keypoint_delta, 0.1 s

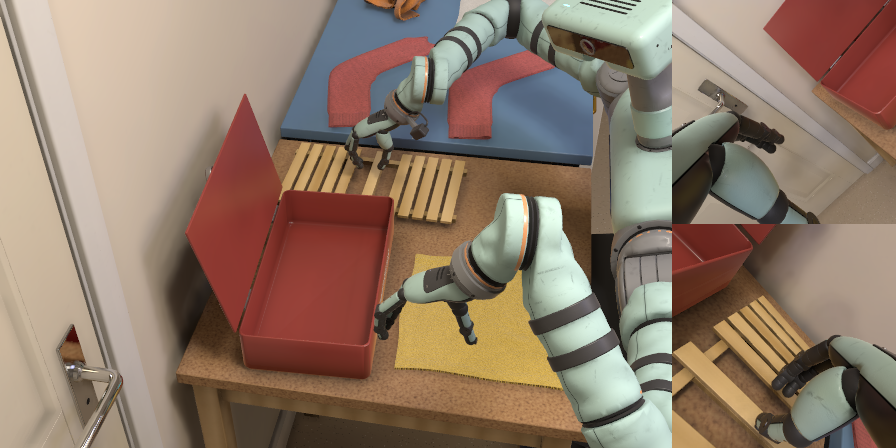R 27 986 1331, 0 100 0, -97 0 23, 26, tips 13 21 104, 18 58 105, 4 61 105. L 78 788 733, 0 100 0, 98 0 -21, 81, tips 13 10 103, 18 -89 104, 3 -90 105. Base. Camera 1039, -2 65 76, 100 4 0

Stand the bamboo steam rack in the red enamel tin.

R501521500491501501509501497t500508498i500494499m500495499 L500500500
